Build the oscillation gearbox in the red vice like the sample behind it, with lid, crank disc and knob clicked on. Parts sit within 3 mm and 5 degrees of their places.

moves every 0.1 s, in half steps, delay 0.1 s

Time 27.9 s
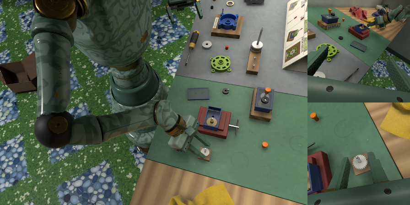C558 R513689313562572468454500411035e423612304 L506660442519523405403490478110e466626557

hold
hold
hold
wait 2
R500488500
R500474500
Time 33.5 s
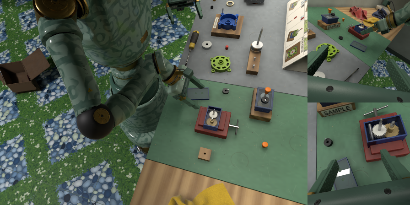C558 R512684364564575483476499403080e443621312 L506660442519523405403490478110e466626557

R476528566501474504500
R482522548503480503500
R489514528501488502500
R495506512500494500500
hold
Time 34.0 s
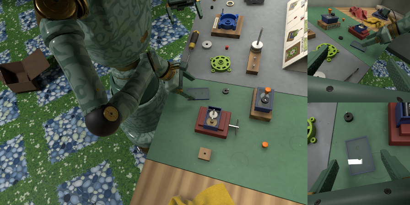C558 R508690377564577496494499400080e446626315 L506660442519523405403490478110e466626557

hold
R504504501
R510512499
R516522500501498502500
R523530500501496502500
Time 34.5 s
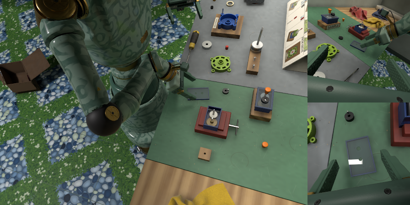C558 R509692377564577496494500400080e446626316 L506660442519523405403490478110e466626557

R523528500
R520524499
R513516501
R507510502
R502504499
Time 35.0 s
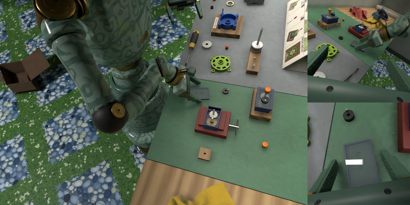C558 R514698377564577497496500400080e449628318 L506660442519523405403490478110e466626557

hold
hold
R500498500500500500460
R500500500500500500460
R500500500500500500460
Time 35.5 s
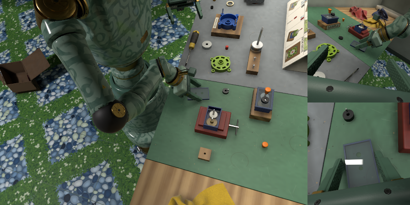C558 R514698377564577497496500400056e449628318 L506660442519523405403490478110e466626557

R500500500500500500490
R500498500499500498490
R500498500499500498490
hold
R500500500
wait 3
R499490498500506500500
